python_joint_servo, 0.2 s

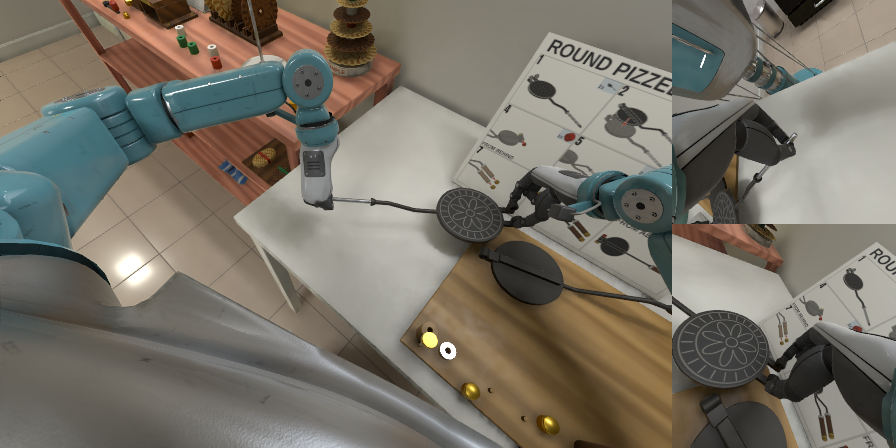R joints 50 34 -43 102 43 -73 25, 553 -148 72, -4 9 -100, 93 38 0, 19, tips 17 22 124, 16 68 125, 6 45 63. L joints 65 46 -63 107 92 -93 -107, 420 186 69, 33 -10 -94, 89 36 27, 0, tips 15 -42 124, 17 -52 125, 6 -45 63. Torso joints 276. Base. Head 26 59. Camera 142 30 514, 45 23 -86, 45 -90 0
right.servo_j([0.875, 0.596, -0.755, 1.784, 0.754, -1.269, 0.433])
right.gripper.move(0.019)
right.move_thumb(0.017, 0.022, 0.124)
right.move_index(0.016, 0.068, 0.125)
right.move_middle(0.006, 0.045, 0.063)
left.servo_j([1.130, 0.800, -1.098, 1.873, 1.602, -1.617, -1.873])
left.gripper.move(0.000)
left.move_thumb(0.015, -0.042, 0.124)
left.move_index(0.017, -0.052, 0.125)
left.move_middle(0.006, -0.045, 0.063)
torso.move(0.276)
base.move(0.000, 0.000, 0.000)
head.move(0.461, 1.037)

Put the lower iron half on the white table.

right.servo_j([0.897, 0.571, -0.774, 1.773, 0.747, -1.281, 0.415])
right.gripper.move(0.004)
right.move_thumb(0.017, 0.048, 0.116)
right.move_index(0.019, 0.044, 0.117)
right.move_middle(0.006, 0.045, 0.062)
left.servo_j([1.114, 0.826, -1.089, 1.896, 1.623, -1.612, -1.833])
left.move_thumb(0.020, -0.065, 0.114)
left.move_index(0.021, -0.028, 0.113)
